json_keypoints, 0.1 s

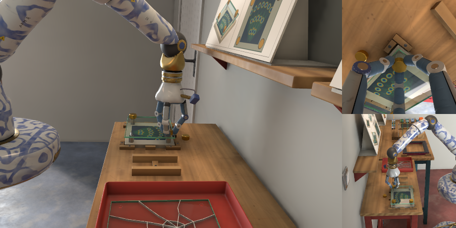R 548 73 53, 0 0 -100, -98 -18 0, 20, tips 0 -17 148, 16 8 147, -16 10 147. Base. Camera 462 -717 342, 11 95 -29, 99 -10 6
{"arm": {"points": [547.9, 72.9, 172.6, 568.0, 76.6, 52.7, 528.2, 69.4, 52.6], "thumb": [0.0, -17.3, 147.5], "index": [16.4, 8.3, 147.1], "middle": [-16.3, 9.9, 146.8]}, "base": [0.0, 0.0, 0.000]}

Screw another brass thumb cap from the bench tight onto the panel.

{"arm": {"points": [547.4, 72.2, 172.3, 558.8, 69.0, 52.4, 536.3, 75.5, 52.3], "thumb": [0.0, 0.7, 137.5], "index": [-5.6, -2.7, 134.1], "middle": [3.7, -2.1, 134.8]}, "base": [-0.1, -0.1, 0.000]}
